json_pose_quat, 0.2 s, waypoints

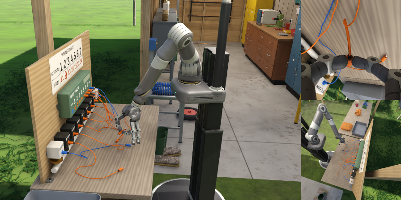R 500 168 156, 45 6 -89, -70 64 -32, 6, tips 0 -18 158, 30 109 169, 0 11 161, -30 109 168. Base. Camera 589 1739 1005, -15 -91 -38, -99 15 3
{"arm": {"position": [0.500, 0.168, 0.156], "rotation": [0.223, -0.420, 0.876, -0.075], "gripper": 0.006, "thumb": [0.000, -0.018, 0.158], "index": [0.030, 0.109, 0.169], "middle": [0.000, 0.011, 0.161], "ring": [-0.030, 0.109, 0.168]}, "base": [0.000, 0.000, 0.000]}

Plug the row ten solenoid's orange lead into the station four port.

{"arm": {"position": [0.522, 0.123, 0.175], "rotation": [0.232, -0.338, 0.902, -0.137], "gripper": 0.000, "thumb": [0.000, -0.006, 0.151], "index": [0.030, 0.108, 0.170], "middle": [0.000, -0.008, 0.149], "ring": [-0.030, 0.108, 0.169]}}
